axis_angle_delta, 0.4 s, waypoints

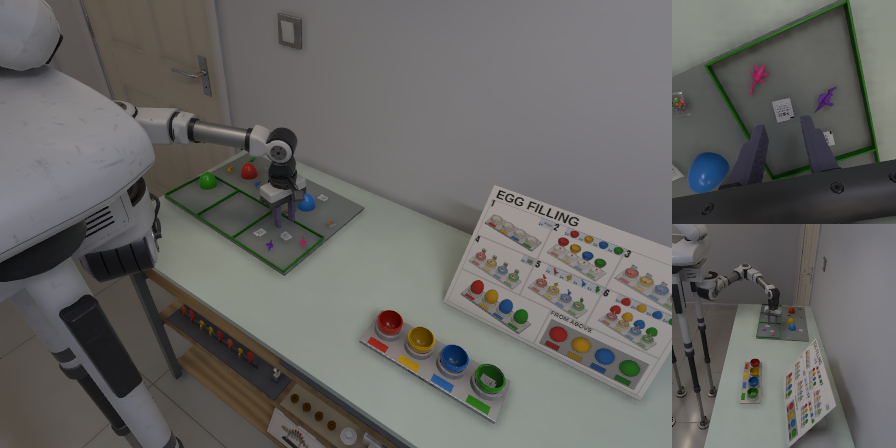R 650 6 72, 0 0 -100, -98 19 0, 35. Base. Camera 43 -550 761, 64 41 -65, 58 -82 5

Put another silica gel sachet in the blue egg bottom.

position: 0.0 0.0 -5.0; rotation: 0.12 0.01 0.99 0.4
base: 0.0 0.0 0.0
